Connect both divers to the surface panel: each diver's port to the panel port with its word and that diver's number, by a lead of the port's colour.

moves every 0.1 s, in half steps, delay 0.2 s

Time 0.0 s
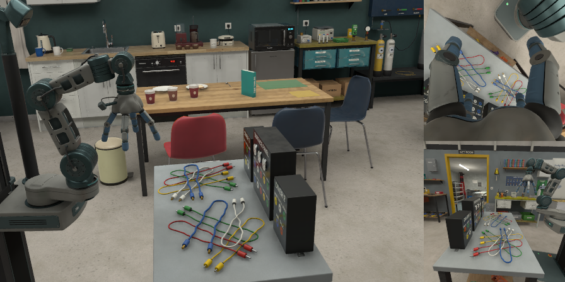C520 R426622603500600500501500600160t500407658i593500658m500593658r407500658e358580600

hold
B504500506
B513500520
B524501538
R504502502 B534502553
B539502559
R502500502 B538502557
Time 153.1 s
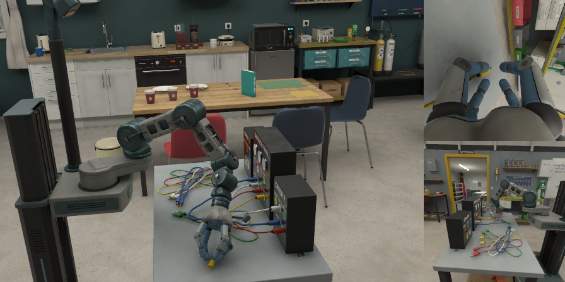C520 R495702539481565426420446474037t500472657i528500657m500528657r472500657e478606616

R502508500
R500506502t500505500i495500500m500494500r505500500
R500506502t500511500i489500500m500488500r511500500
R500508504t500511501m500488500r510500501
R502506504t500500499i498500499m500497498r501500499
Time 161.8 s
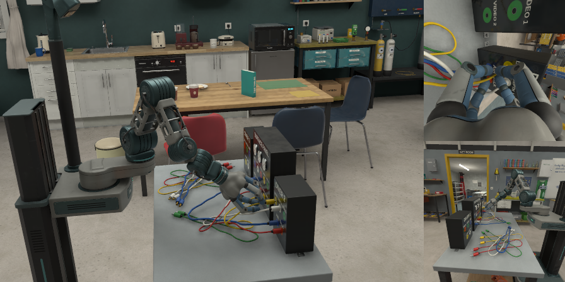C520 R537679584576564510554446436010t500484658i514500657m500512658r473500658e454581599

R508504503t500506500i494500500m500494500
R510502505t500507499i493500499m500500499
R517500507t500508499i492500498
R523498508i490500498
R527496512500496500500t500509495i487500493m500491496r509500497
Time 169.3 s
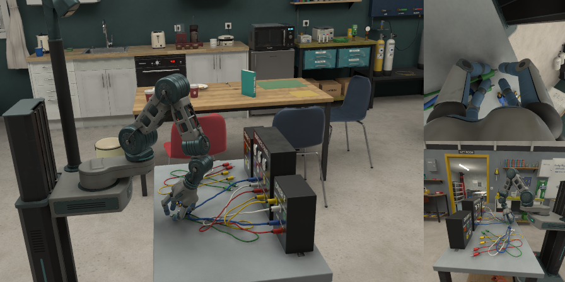C520 R458706617456587524479464591031t500476657i525500658m500526657r476500657e465582613

R504512500t500510492i486500489m500486489r519500488
Rt500511493i485500490m500485490r520500489
Rt500511495m500490494
Ri494500496m500494497r518500491
hold
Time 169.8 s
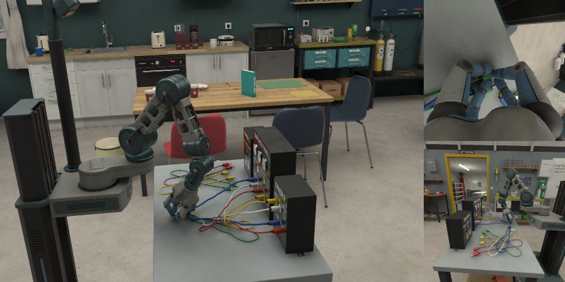C520 R459707617456586524479464591013t500479655i509500651m500511651r479500655e466583613

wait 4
R501488494
R497468486500494500500
R485456471500472498500t500509496i497500499m500497499r515500493
R480460458498448498500t500504498i503500502m500503502r509500496
R478488452498438500500t500503499i504500502m500504502r508500497
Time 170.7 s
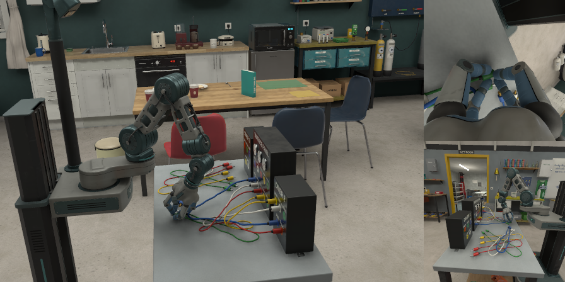C520 R459705616456587523478465591013t500479656i509500651m500511651r479500656e463580613

R480516452500442504500t500505498i501500500m500501500r510500495
R485536465500462504500t500507497i498500498m500498498r513500494
R492540483t500506497i497500498m500497498r511500495
R495526494t500502499i499500500m500499500r503500499
Rt500499500i502500501m500502501r499500500
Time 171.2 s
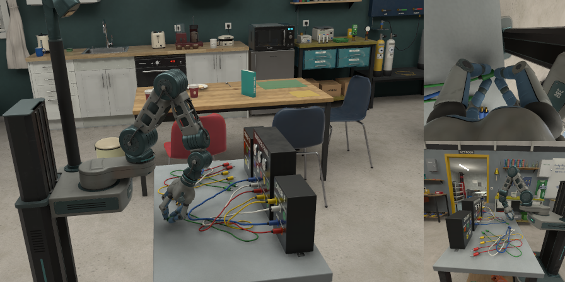C520 R453703603450587502440464572017t500478656i512500652m500514652r479500656e464579615

R500500500t500496500i505500501m500505501r496500500
Rt500497500i504500501m500504501
hold
hold
R502498500
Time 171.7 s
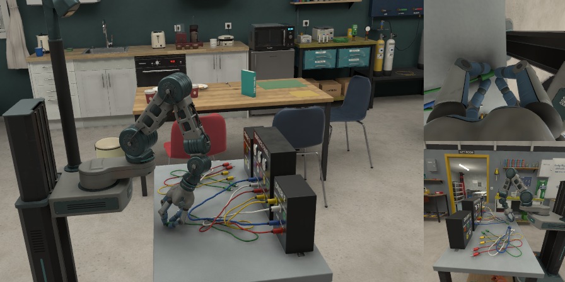C520 R453706603450587501440465571022t500475656i514500652m500516653r475500656e467581614

R504496500
R504496500501500508500i506500502m500504502
R502496500499500516500t500499501i509500503m500507503r499500501
R504498500500500526500t500498501i510500503m500508503r498500501
R506498499501500534500i508500503m500507503
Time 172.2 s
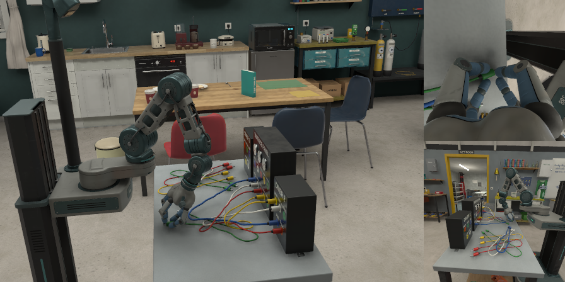C520 R453705603450586501440464571024t500474656i515500653m500517653r475500656e467582614

R508500501501500536500
R508500501499500532500m500503501
R506500499500500522500i502500501
R502500500501500510500
R500500500500500504500
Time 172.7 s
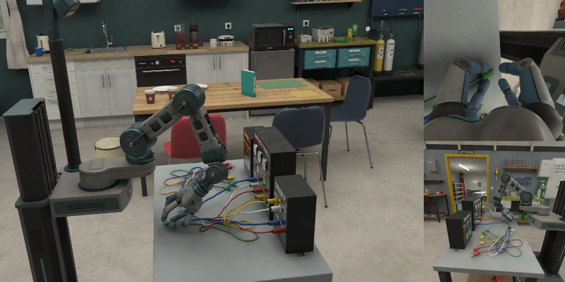C520 R454704603429570501451449571034t500473657i526500657m500526657r473500657e480593614

R500500500
hold
Rm500501500
hold
hold
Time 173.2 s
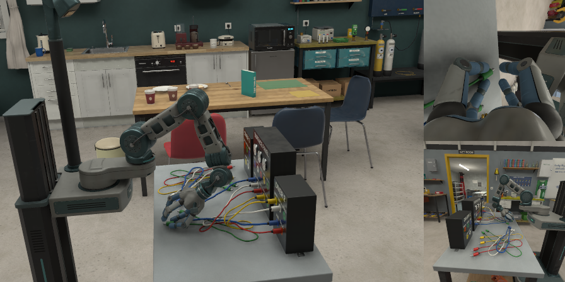C520 R455704603423564501456446571035t500473657i527500657m500527657r473500657e482596614

hold
R500492500
R500484502
R500474504500500498500e486476499
R503468510500498496500e478466506
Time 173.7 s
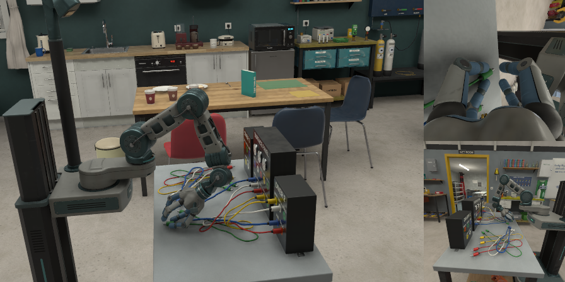C520 R455704602423564501456446571036t500473657i527500657m500528657r473500657e482595614

R508466519501498488500
R513470531500496480500
R513478531500496480500
R510488523501498486500
R505496512
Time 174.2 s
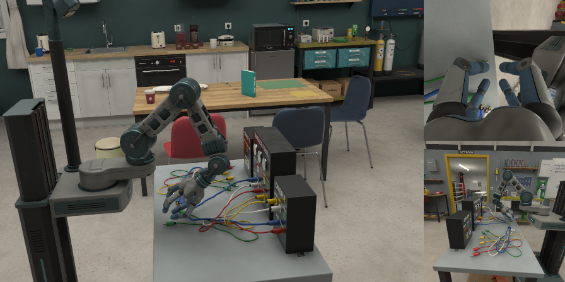C520 R457696607429571499449450570036t500473657i527500657m500528657r473500657e474585618

R503498506500500498500
hold
hold
hold
R495504486501498508500
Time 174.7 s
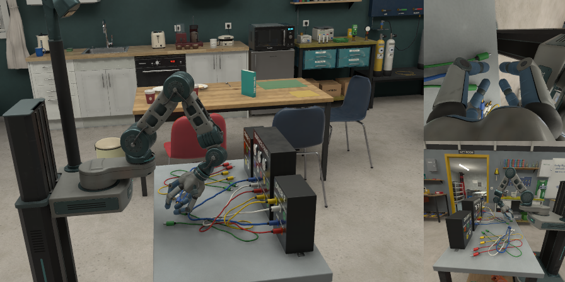C520 R458695610434576499445454570036t500473657i527500657m500528657r473500657e470582621

R490510475499496516500
R489526469500494522500
R488538473500494520500
R492542483499496512500
R495536492
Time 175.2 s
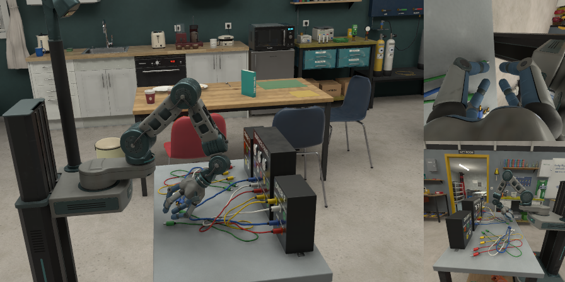C520 R456698605426567497449447568036t500473657i527500657m500528657r473500657e476587618

R498526498
R500516500
R502510500
Rt500504500i495500500m500495500r505500500
R504506502t500510501i489500500m500489500r510500501
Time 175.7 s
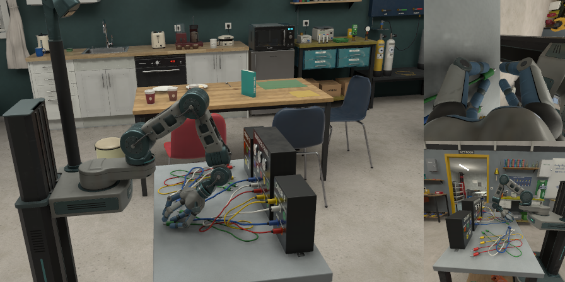C520 R455705603423564496451446568036t500473657i527500657m500528657r473500657e483596616

R504508502i489500500r510500501
Rt500501500i496500499m500497499r503500499
R500510500t500506496i491500495m500491495r512500494
R500512500t500512492i484500490m500485490r520500488
Rt500516493i481500489m500481490r524500488
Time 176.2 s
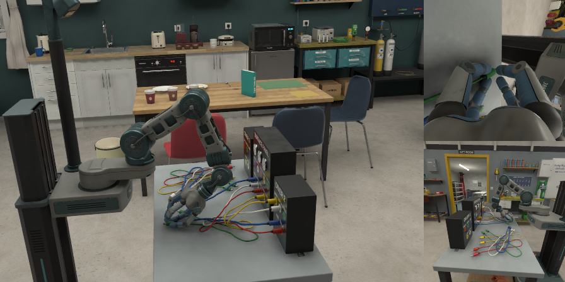C520 R456706603424564496450446568022t500478658i518500657m500519657r478500658e483596616

Rt500515493i486500492r523500488
Ri490500494m500490495
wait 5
R502494502t500518491i485500491m500485491r528500484
R502476504500500498500t500519490i484500490m500484490r529500483
R501452506500500496500t500517491i487500492m500487492r526500485
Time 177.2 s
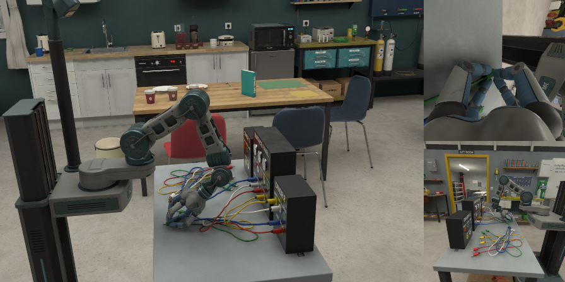C520 R456706603424564496451446568012t500479656i509500652m500510652r480500657e483597616

R503434508501504494500t500511495i495500497m500495497r518500491
R507418511499520494500t500509497i499500500m500499500r514500494
R513410511498538496500t500510496i497500499m500497499r516500493
R517412509496554496500t500512495i493500497m500494497r519500491
R519422506494568497500t500514493i490500494m500490494r522500488
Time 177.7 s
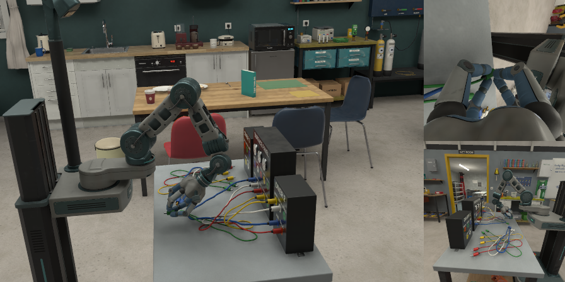C520 R457693605427568500452448571013t500479657i510500652m500511652r479500657e474585617

R518434504494574497500t500516492i488500492m500488492r525500486
R518442502496576496500t500518490i486500490m500485490r527500484
R520450500496578496500t500519489i484500488m500483489r530500482
R520454496496578498500t500519490i484500489m500484490
R516460495496578498500
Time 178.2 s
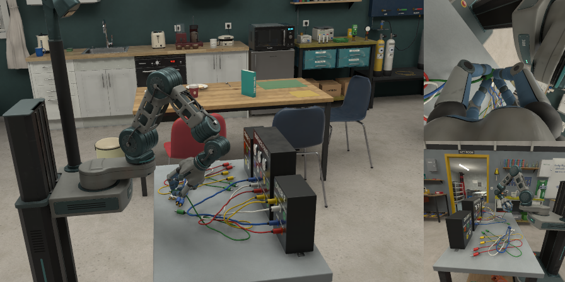C520 R462673608441572536498454589012t500479657i509500652m500510652r479500657e457576611

R515464493496580498500
R519466492498580498500
R521470492500580496500
R521472492500580496500
R521474492500580498500
